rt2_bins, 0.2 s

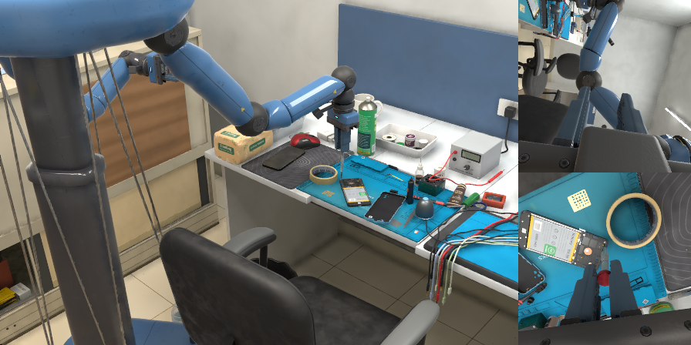R 432 -620 882, 0 0 -100, 70 71 0, 16. L 473 -113 1097, -35 -94 -1, -1 0 100, 35. Base. Camera -1325 -737 1774, 85 19 -49, 19 -98 -4

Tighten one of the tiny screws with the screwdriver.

0 128 128 128 128 128 209 254 128 128 128 128 128 128 161 128 128 128
